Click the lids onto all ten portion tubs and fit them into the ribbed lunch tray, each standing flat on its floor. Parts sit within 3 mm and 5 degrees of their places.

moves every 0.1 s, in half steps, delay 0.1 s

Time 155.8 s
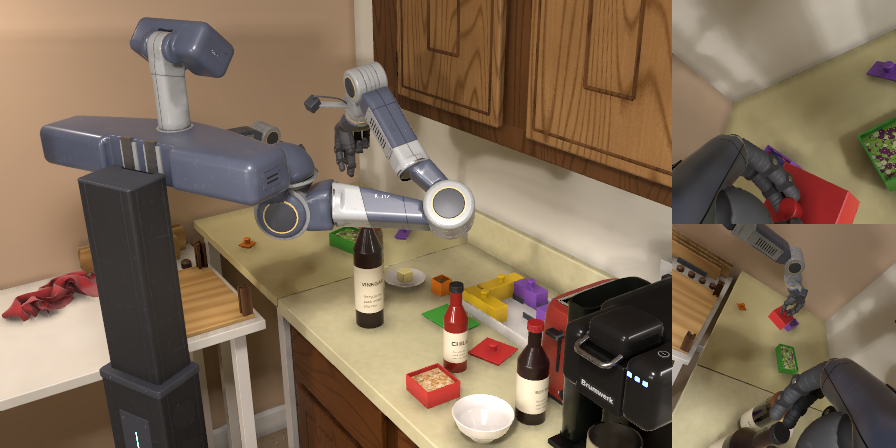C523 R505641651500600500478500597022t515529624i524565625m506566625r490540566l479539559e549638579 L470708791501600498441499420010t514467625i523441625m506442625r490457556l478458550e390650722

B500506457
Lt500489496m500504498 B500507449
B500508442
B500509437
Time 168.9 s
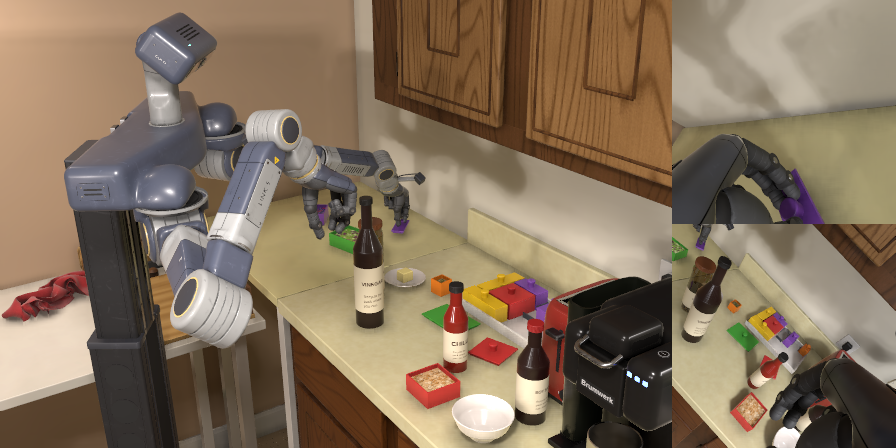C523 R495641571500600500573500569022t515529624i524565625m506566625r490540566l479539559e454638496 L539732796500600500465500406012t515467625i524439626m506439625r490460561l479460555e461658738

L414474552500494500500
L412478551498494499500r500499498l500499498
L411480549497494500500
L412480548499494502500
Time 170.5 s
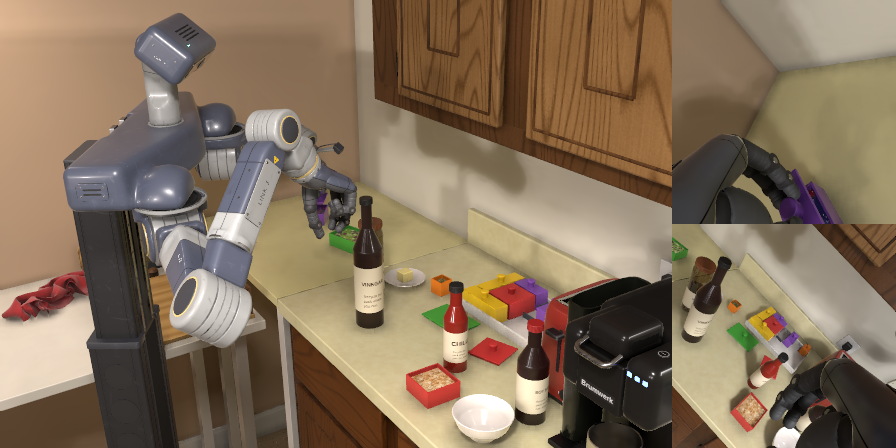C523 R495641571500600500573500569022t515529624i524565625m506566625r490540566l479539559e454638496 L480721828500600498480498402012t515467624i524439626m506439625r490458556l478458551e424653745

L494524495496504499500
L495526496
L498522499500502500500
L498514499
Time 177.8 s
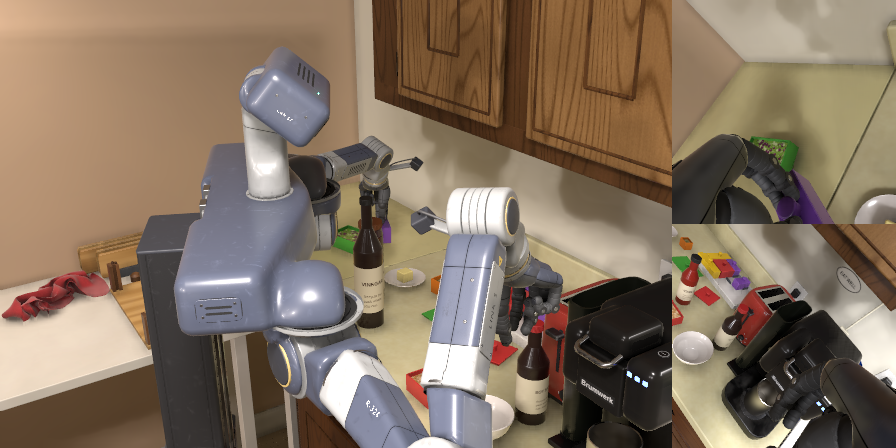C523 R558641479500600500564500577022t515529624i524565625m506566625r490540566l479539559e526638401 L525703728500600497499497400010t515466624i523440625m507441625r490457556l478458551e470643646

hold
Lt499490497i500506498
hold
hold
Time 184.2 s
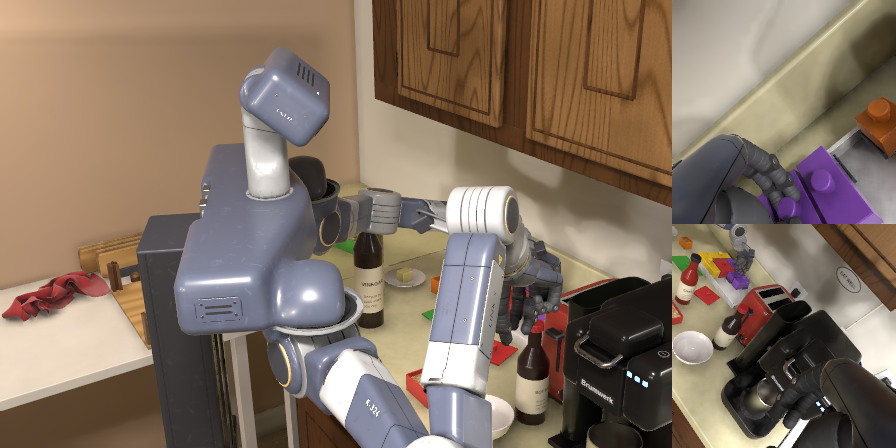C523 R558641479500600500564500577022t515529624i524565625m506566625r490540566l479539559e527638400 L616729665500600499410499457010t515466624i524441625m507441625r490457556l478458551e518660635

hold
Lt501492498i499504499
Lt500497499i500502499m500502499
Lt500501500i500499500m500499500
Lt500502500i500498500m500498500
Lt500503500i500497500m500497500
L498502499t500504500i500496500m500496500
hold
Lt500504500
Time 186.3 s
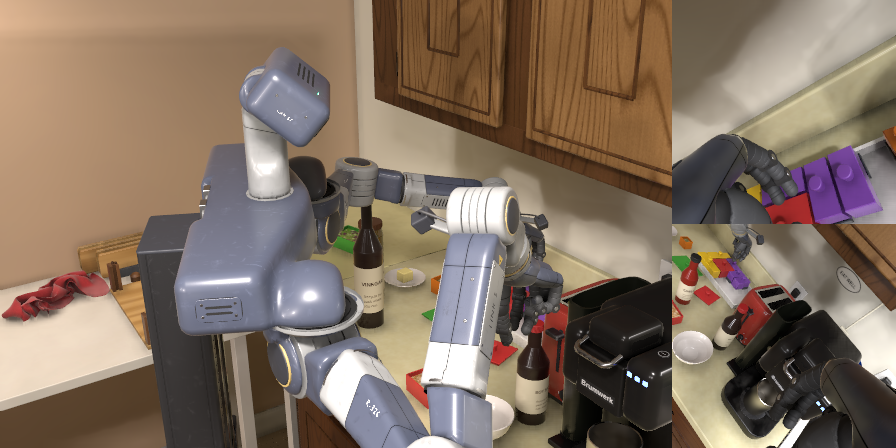C523 R558641479500600500564500577022t515529624i524565625m506566625r490540566l479539559e527639400 L603710660500600500428500430022t515472624i524435625m507435625r490460565l479461559e507646643

L414504481499472502500
L417516483499472502500e451504507
L421524487499472502500e458502505
L426532498499470502500
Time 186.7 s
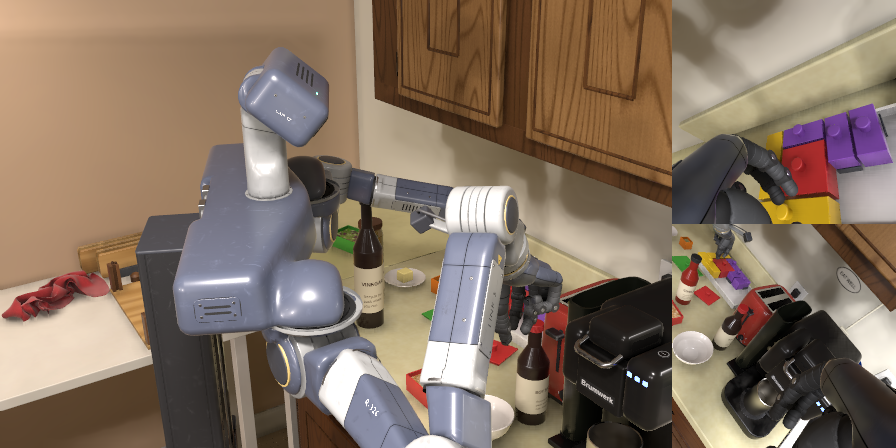C523 R558641479500600500564500577022t515529624i524565625m506566625r490540566l479539559e527638400 L584712657501600500445500416022t515472624i524435625m507435625r490460566l479461559e493645646

L431536507500470500500
L436540516502470501500
L440542524500470503500
L449540523499474502500e482518496
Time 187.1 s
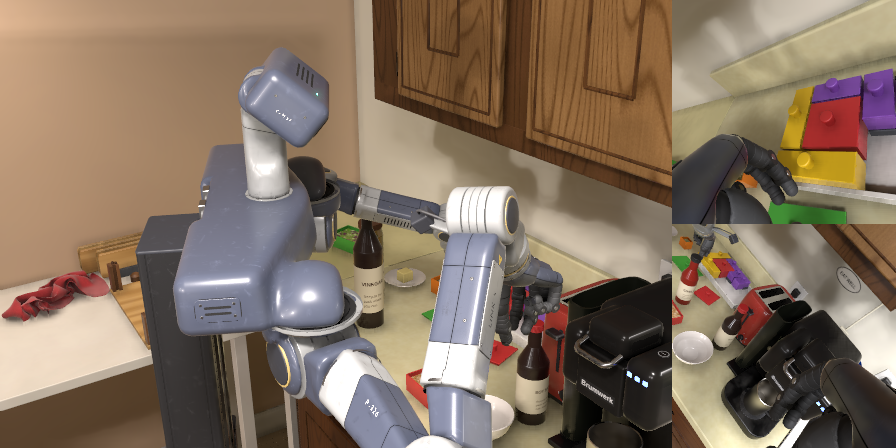C523 R558641479500600500564500577022t515529624i524565625m506566625r490540566l479539559e527639400 L570721659501600500466500406022t515472624i524435625m507435625r490460566l479461559e485650646

L458536521500480500500
L472530513500486500500
L483522509500492500500
L492512504502496501500
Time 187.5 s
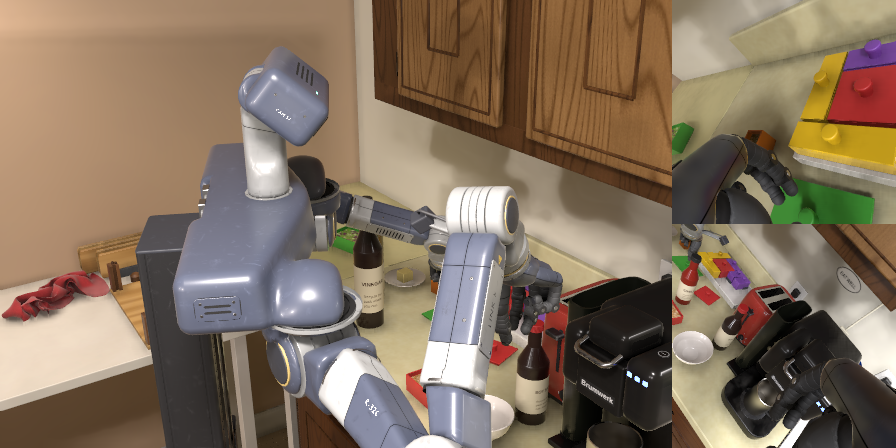C523 R558641480500600500564500577022t515529624i524565625m506566625r490540566l479539559e527639400 L562728663500600500479500402022t515472624i524435625m507435625r490460566l479461559e481654645

hold
L498500499500500500500
hold
Lt500503500i500497500m500497500
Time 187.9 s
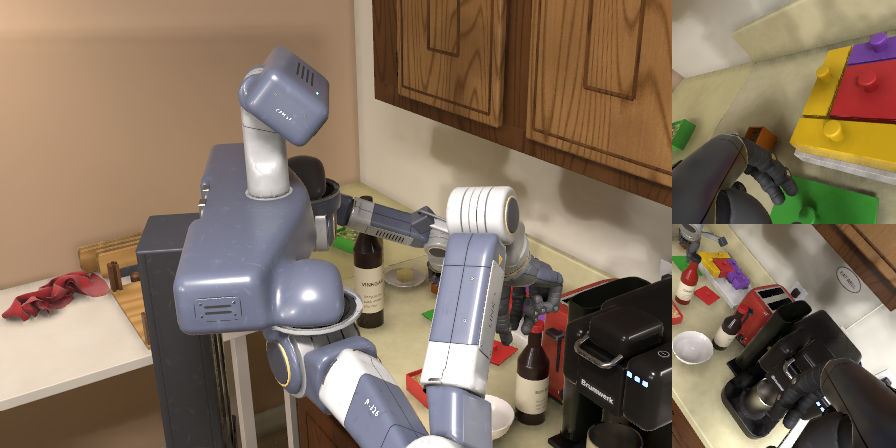C523 R558641479500600500564500577022t515529624i524565625m506566625r490540566l479539559e527639400 L561730664500600500481500402022t515472624i524435625m507435625r490460566l479461559e481655645

L498508499
L498522499
L500528497
L498526499e507510498
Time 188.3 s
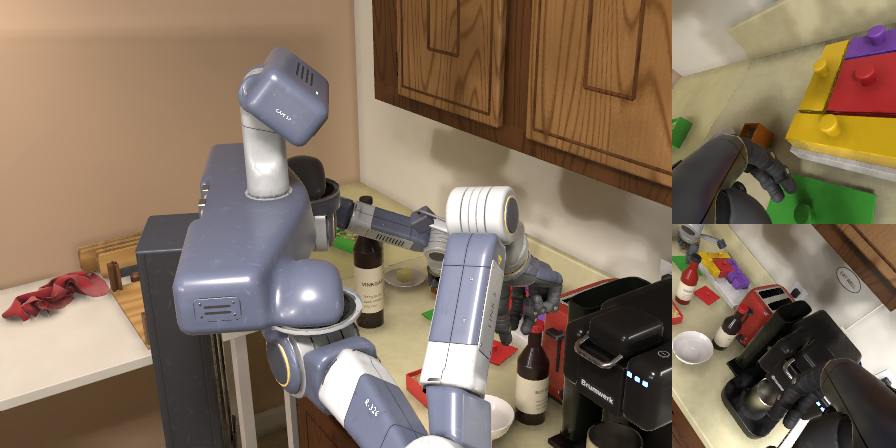C523 R558641479500600500564500577022t515529624i524565625m506566625r490540566l479539559e527638400 L561733664500600500481500402027t515474624i524432625m507432625r490460566l479461559e481657644

L497522498
L497516498
L498508499
L497502500
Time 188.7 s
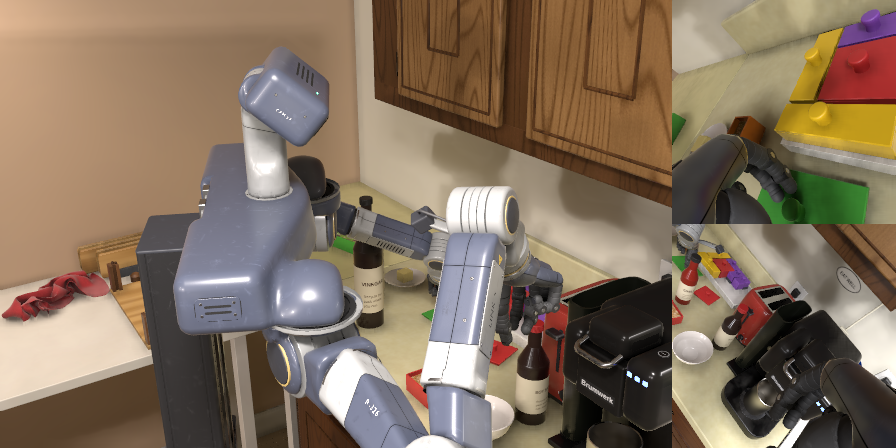C523 R558641479500600500564500577022t515529624i524565625m506566625r490540566l479539559e527639400 L561738664500600500480500402028t515475624i524432625m507432625r490460566l479461559e482659644

L497500500
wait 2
Lt500497500i500503500m500503500
Lt500495500i500505500m500504500
Lm500504500
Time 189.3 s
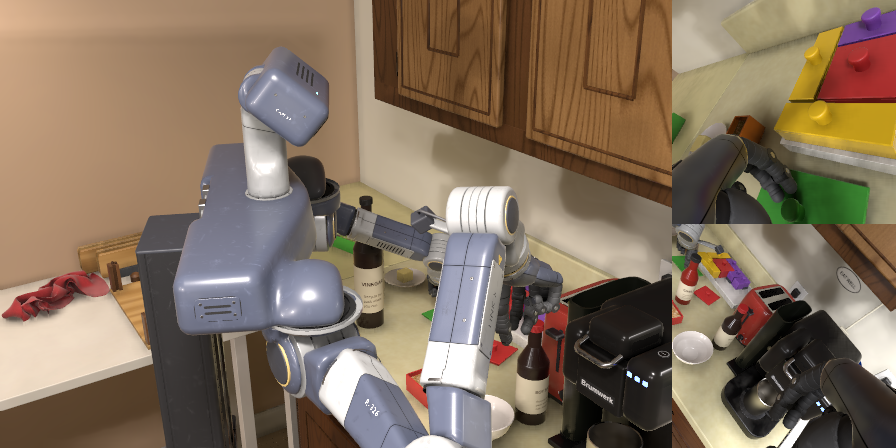C523 R558641479500600500564500577022t515529624i524565625m506566625r490540566l479539559e527638400 L561738664500600500481500402027t515474624i524433625m507432625r490460566l479461559e482659644

Lt500496500i500505500m500504500
Lt500497500i500505500m500504500
Lt500497500i500505500m500504500
Lt500501500i500500499m500504500
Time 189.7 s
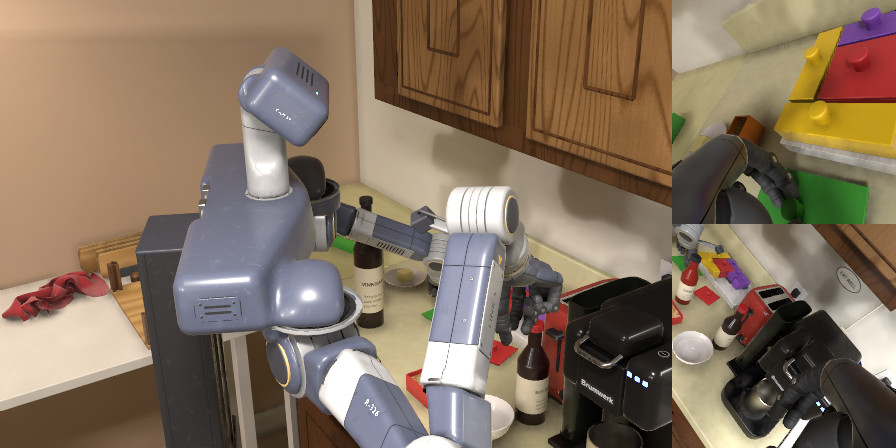C523 R558641479500600500564500577022t515529624i524565625m506566625r490540566l479539559e527639400 L561738664500600500481500402016t515469624i524438626m507438625r490460566l479461559e482659644

Li500499499m500505500
Lt500498500i500502500m499500500
Lt501492498i499505500m500501499r500500499
Lt501491498i499505499r500500497l501500498
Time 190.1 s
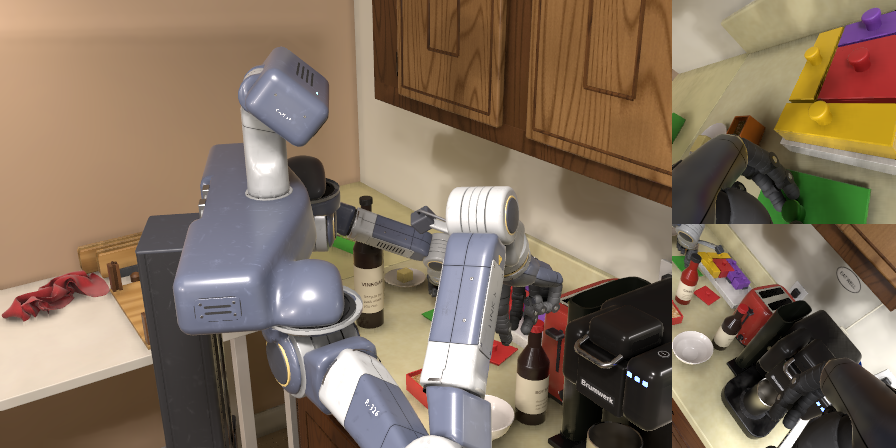C523 R558641479500600500564500577022t515529624i524565625m506566625r490540566l479539559e527639400 L561738664500600500481500402015t515470625i524439626m506441625r490460566l479461559e482659644

L498490499t500493498l501500497
L498480499498500499500m500502499r500500497
L497460500t501492498i499505499m499503499r500500497l500500497
L497440500r500500497e494468508
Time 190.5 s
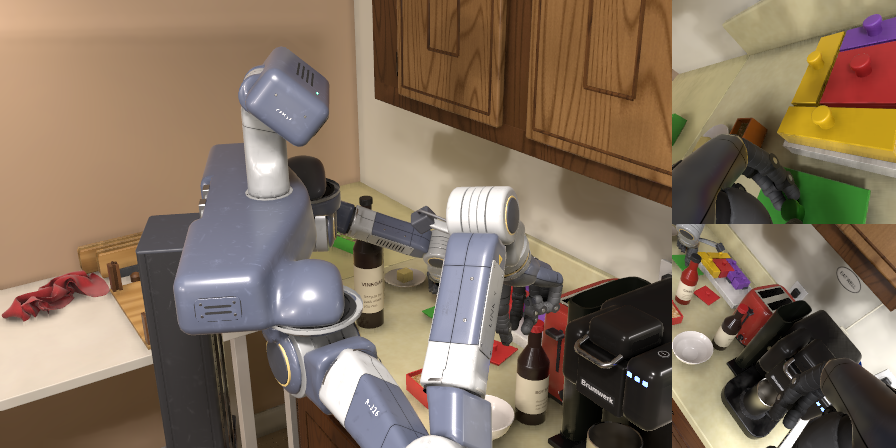C523 R558641480500600500564500577022t515529624i524565625m506566625r490540566l479539559e527639400 L561735664500600499481500402013t515469624i524440625m507440625r490460563l479461556e481659644

L498420506r500500497l501499498e494450511
L495406516t501491498r500499497l501499498
L489410537i499506498l500499498
L482422559r500499497
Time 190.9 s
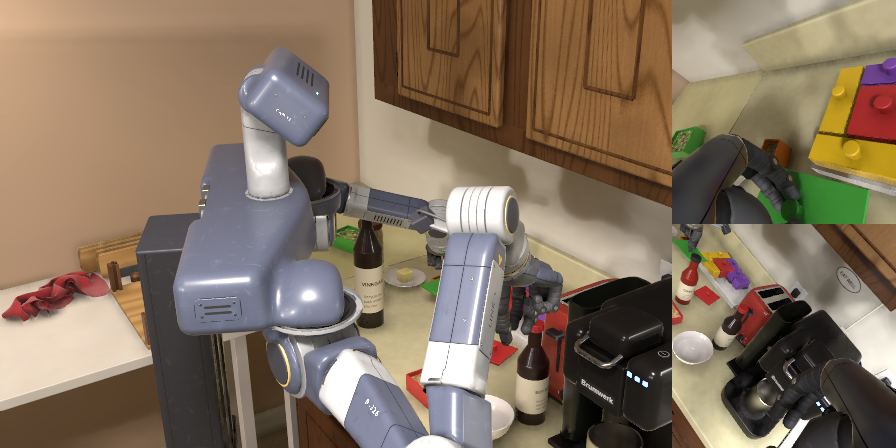C523 R558641479500600500564500577022t515529624i524565625m506566625r490540566l479539559e527638400 L561717667501600500480500402013t515468624i524440626m506441625r490459559l479460553e478649646

L477438578499502502500t501490497m500504498l500499499e474462500
L477452588r500499498l500499499e480468500
L476460593500502500500i499506498l500499499e486480499
L474464591r500499499l500499499e493488499
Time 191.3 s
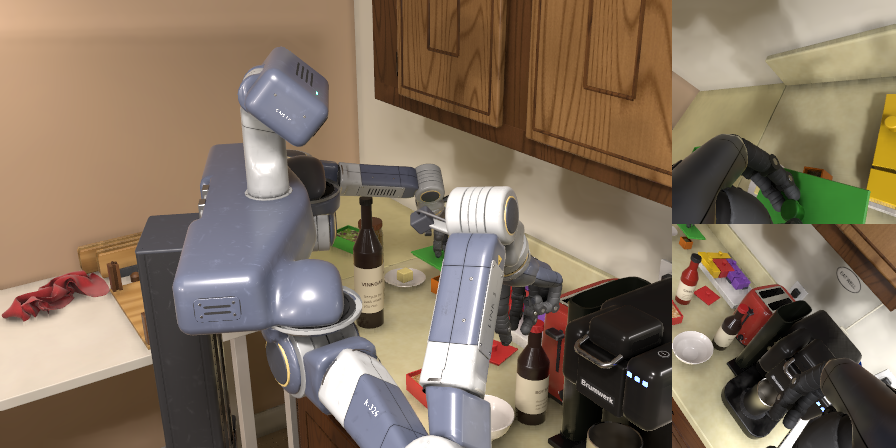C523 R558641479500600500564500577022t515529624i524565625m506566625r490540566l479539559e527639400 L556705685500600499479499402012t514468624i524440626m506441625r490458557l478459552e473641646

L476470583t502489497i499507498e496492499
L478484567500502500500e504500501
L487498546e509502502
L492508527
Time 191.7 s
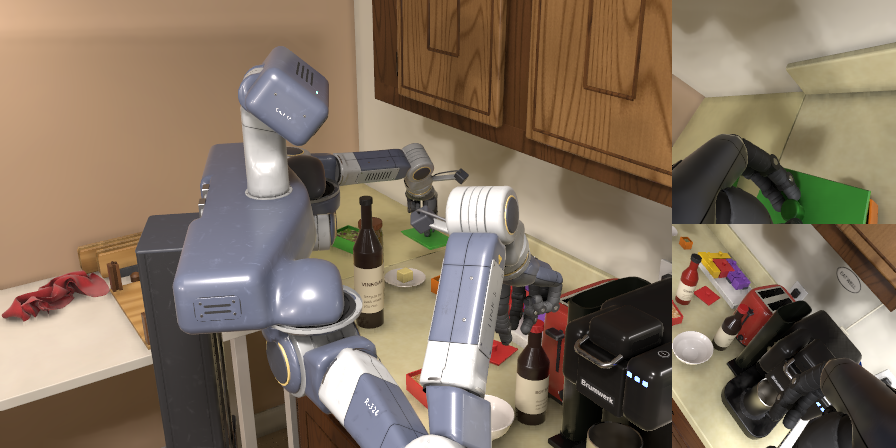C523 R558641480500600500564500577022t515529624i524565625m506566625r490540566l479539559e527638400 L551700702499600498478498402012t515468624i524440626m506441625r490457556l478458551e473640646

L494508511
hold
hold
hold
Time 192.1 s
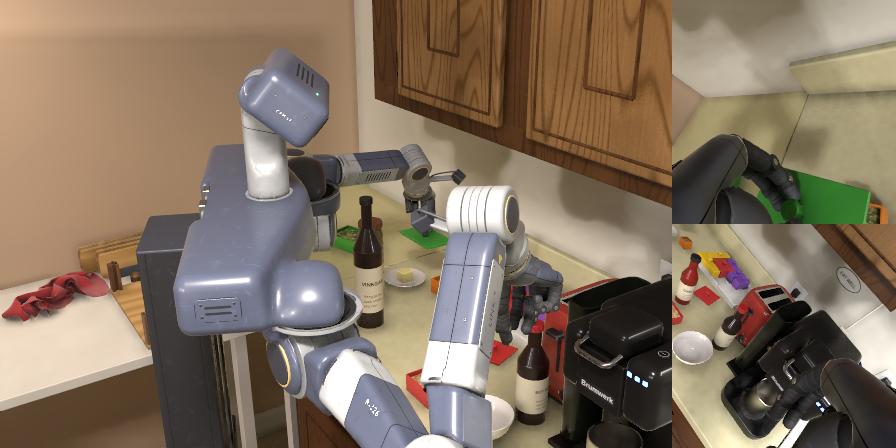C523 R558641480500600500564500577022t515529624i524565625m506566625r490540566l479539559e527639400 L551702704499600498478498402012t515468624i524440626m506441625r490457556l478458551e473640646

B499502500
B495510500
L497498500 B490521500
B485532500
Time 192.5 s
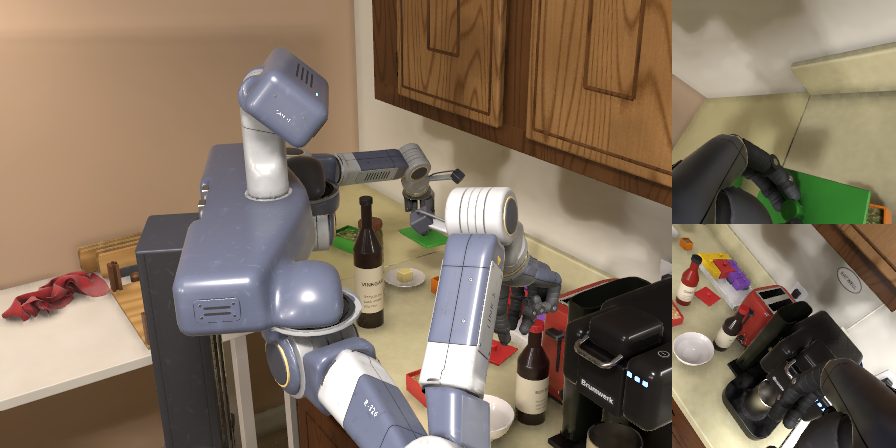C523 R557641481500600500564500577022t515529624i524565625m506566625r490540566l479539559e526639402 L550701706499600499478499402012t515468624i524440626m506441625r490457556l478458551e472641648

B481542500
B477549499
L496504505498500499500 B475553499
B475554500
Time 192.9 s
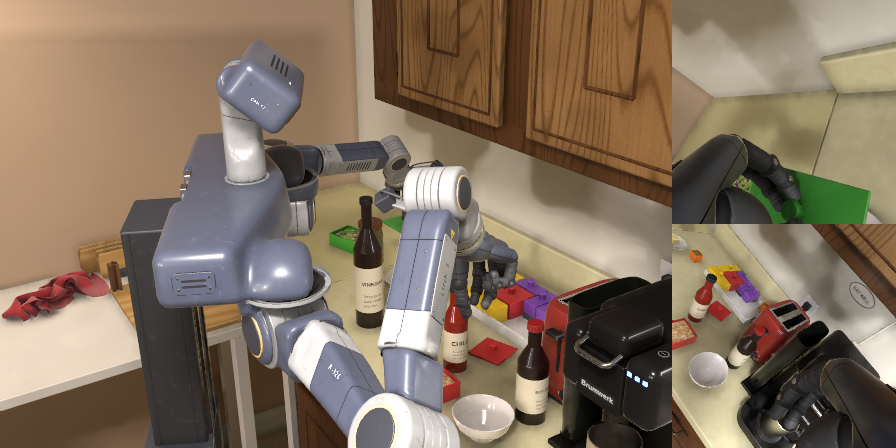C523 R546641501501600500564500577022t515529624i524565625m506566625r490540566l479539559e516638419 L539702726500600499478499402012t515468624i524440626m506441625r490457556l478458551e463641664

L501496496 B476553500
B477549499
B480543499
B484535500
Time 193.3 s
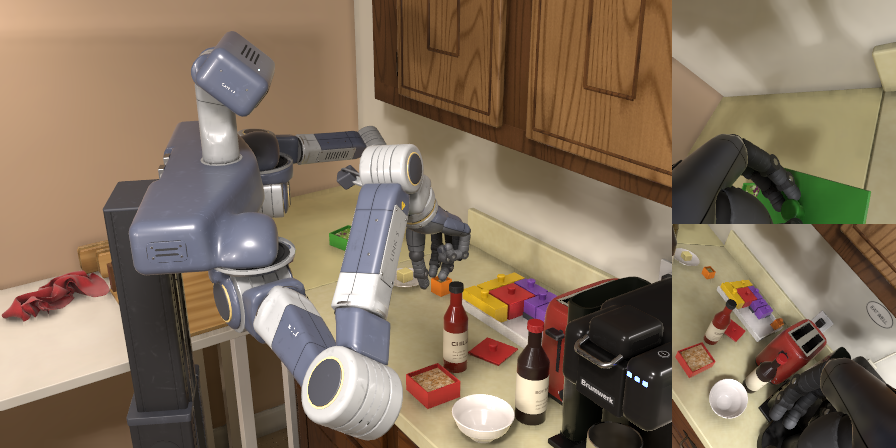C523 R534641523500600500564500577022t515529624i524565625m506566625r490540566l479539559e504639441 L527702748500600498478498403012t515468624i524440626m506441625r490457556l478458551e451641687

B489525500
B494513500
hold
hold
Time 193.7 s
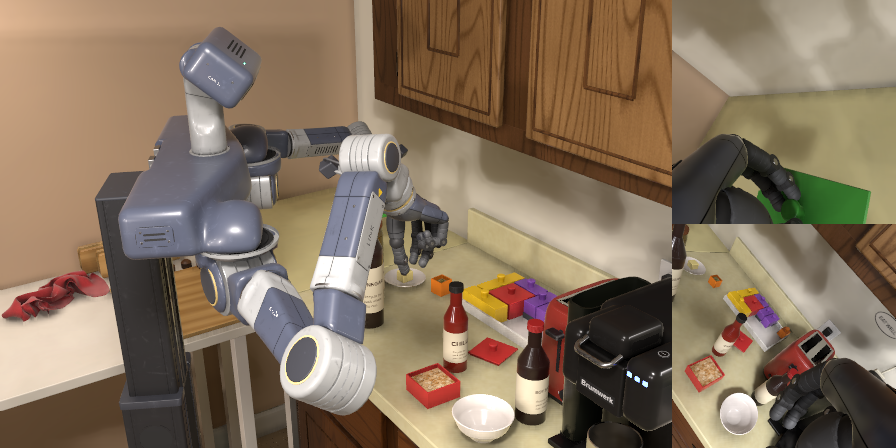C523 R529641533501600499564500577022t515529624i524565625m506566625r490540566l479539559e497639452 L522702757500600498478498403012t515468624i524440626m506441625r490457556l478458551e445640698

Li498508497
hold
hold
hold
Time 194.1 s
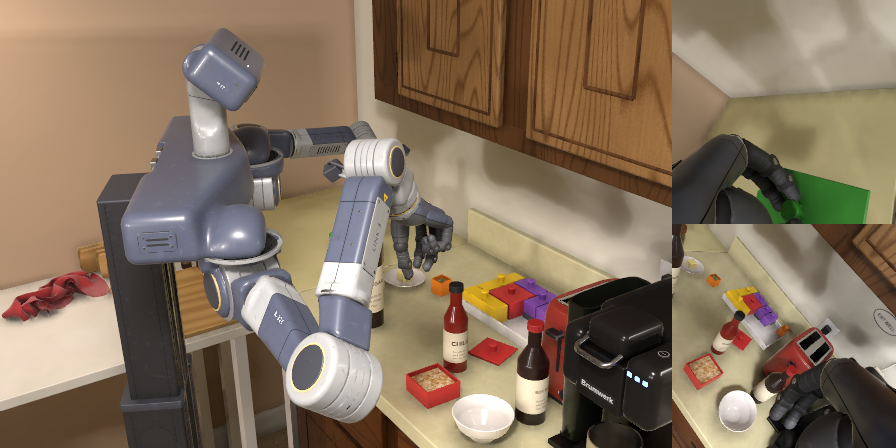C523 R530641531500600500564500577022t515529624i524565625m506566625r490540566l479539559e498639452 L523701756500600499478499403012t515468624i524441626m506441625r490457556l478458551e445641698

hold
hold
hold
hold
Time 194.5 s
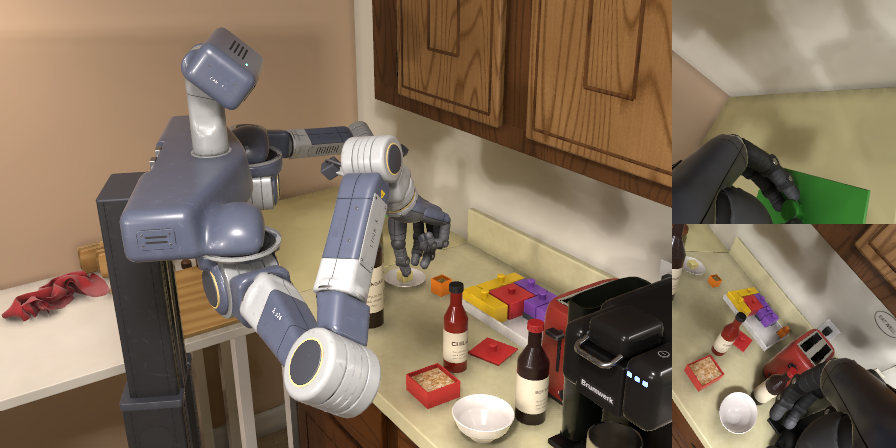C523 R529641532500600500564500577022t515529624i524565625m506566625r490540566l479539559e498639452 L523702756500600498478498403012t515468624i524441626m506441625r490457556l478458551e445641698

L489502507500498500500
L480508520501494498500
L471512528501490498500
L464516536501486498500
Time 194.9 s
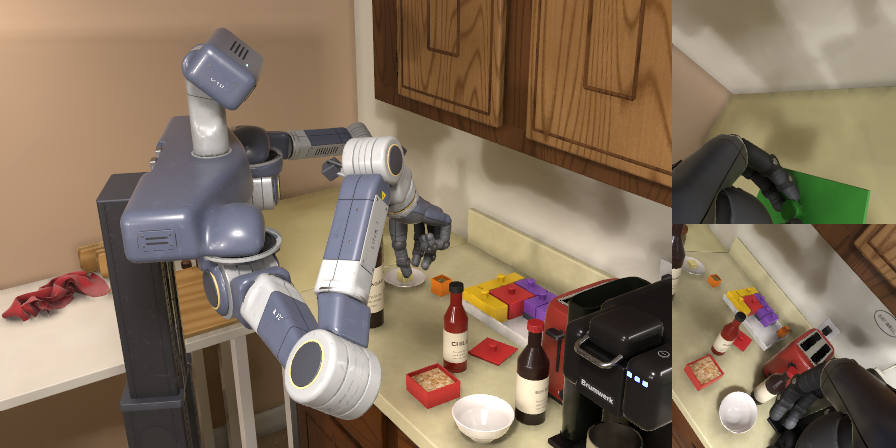C523 R529641531500600500564500577022t515529624i524565625m506566625r490540566l479539559e498639452 L520703759500600499481499402012t515468624i524441626m506441625r490457556l478458551e444641698

L457520545501484498500
L451524550501482498500
L449528552501482498500e507516501
L453534547501482498500e510516500
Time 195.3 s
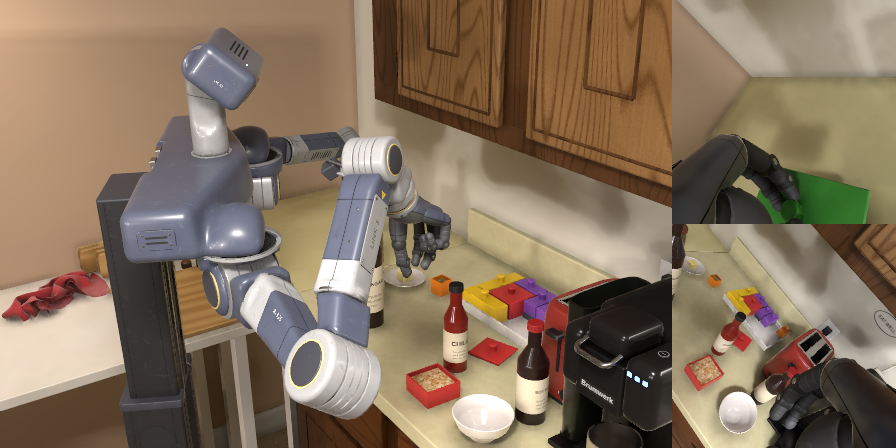C523 R529641531500600500564500577022t515529624i524565625m506566625r490540566l479539559e498639452 L511708770501600499493499400012t515468624i524441626m506441625r490457556l478458551e444645698

L468542531501488498500e511524499
L485546513501494498500e511524499
L495538503
L498526499t501489497m500503499
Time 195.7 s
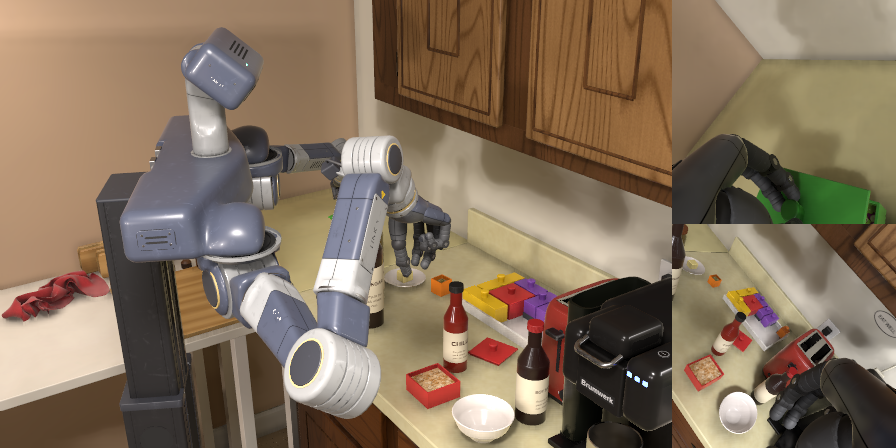C523 R529641532500600500564500577022t515529624i524565625m506566625r490540566l479539559e498639452 L505718776503600499501499400012t515468624i524441626m506441625r490457556l478458551e446650697

L497510498
L497502498
hold
hold
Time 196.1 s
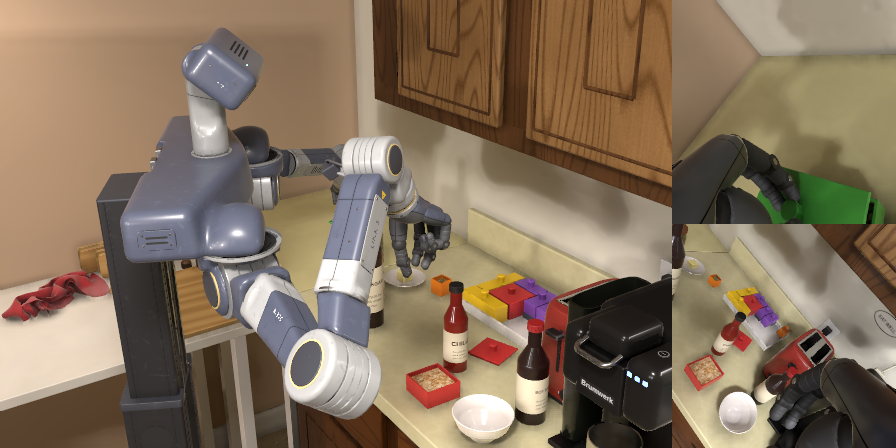C523 R529641531500600500564500577022t515529624i524565625m506566625r490540566l479539559e498639452 L505721776502600500501500400012t514468624i524441626m506441625r490457556l478458551e447652697

L498510499502496501500
L500522500500494503500
L500524500
L498518499
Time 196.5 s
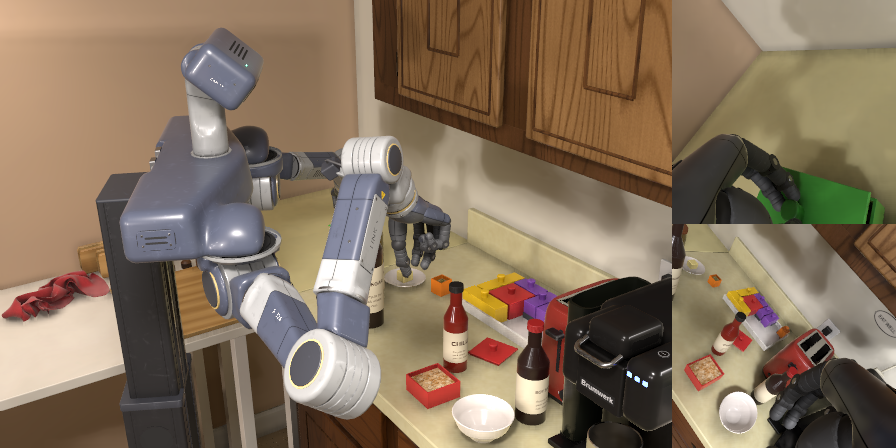C523 R529641531500600500564500577022t515529624i524565625m506566625r490540566l479539559e498639452 L505724776501600500504500400012t514468624i524441626m506441625r490457556l478458551e449653697

L497512498
L498508496
L500506497
L498506499
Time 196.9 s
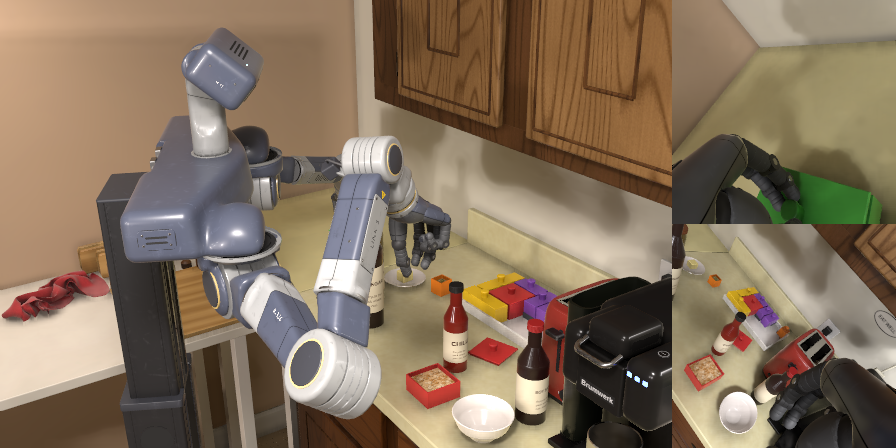C523 R529641532500600500564500577022t515529624i524565625m506566625r490540566l479539559e498639452 L505728776501600500504500400012t514468624i524441626m506441625r490457556l478458551e450655697

L498508499
L498508499
L497504498
hold
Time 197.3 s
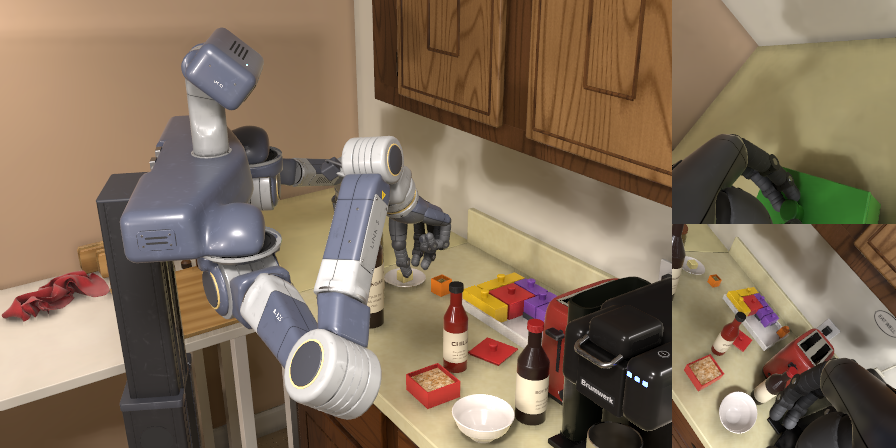C523 R529641531500600500564500577022t515529624i524565625m506566625r490540566l479539559e498639452 L505729776501600500504500400012t514468624i524441625m506441625r490457556l478458551e451656697

hold
L497510498
L497516498
L497520498
L498520499
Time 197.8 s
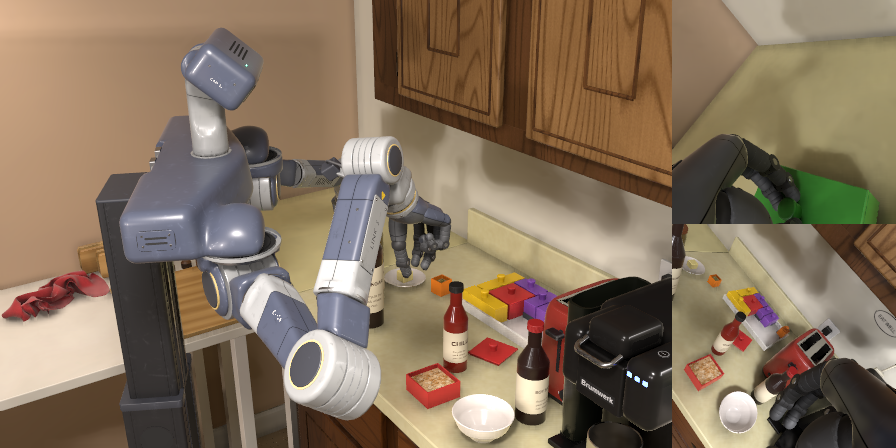C523 R529641531500600500564500577022t515529624i524565625m506566625r490540566l479539559e498639452 L505730776501600500504500400011t514467624i523442625m506441625r490457556l478458551e451657696

L498524499
L498524499
L497524500t502489497i499505498m500504498
hold
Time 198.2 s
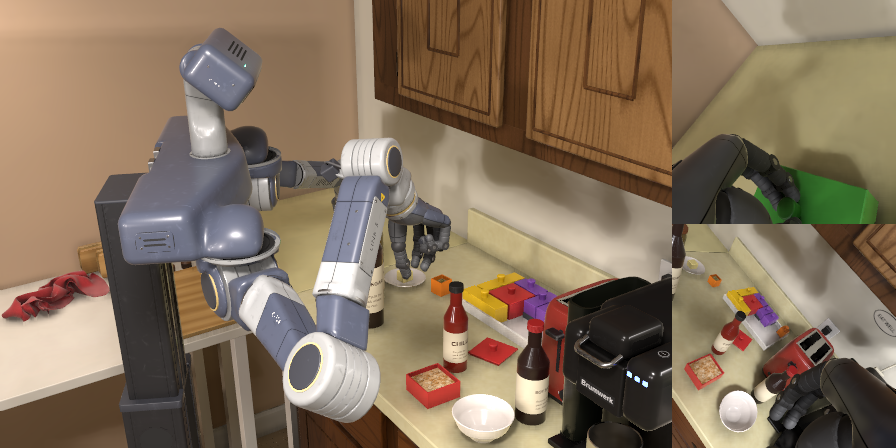C523 R529641530500600500564500577022t515529624i524565625m506566625r490540566l479539559e498639452 L505731776502600500503500400010t514467624i523442625m506441625r490457556l478458551e452658696

L497516500
L497506500
L497496500e495486503
L497484500e495484503
L496472499t502491498i499505499m500504499e492484504
